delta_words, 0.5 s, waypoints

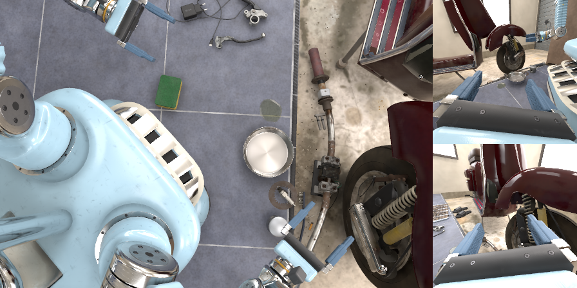R 245 797 -83, 71 7 70, 70 -23 -68, 94. L -134 843 354, 87 7 -49, -49 25 -83, 94. Camera 1101, 0 99 11, 100 0 0

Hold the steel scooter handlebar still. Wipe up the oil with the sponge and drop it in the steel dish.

R right 4 down 21 near 8 tipnear 3 ccw 1 tipleft 3 close 8 L right 3 down 14 tipaway 4 cw 5 tipleft 3
